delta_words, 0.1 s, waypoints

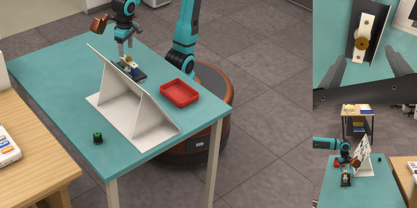R -143 1087 1680, 0 100 0, -44 0 -90, 71. Base. Camera 2012, 0 64 77, 100 1 0

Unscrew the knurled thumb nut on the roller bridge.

R right 5 down 11 tipaway 0 close 19
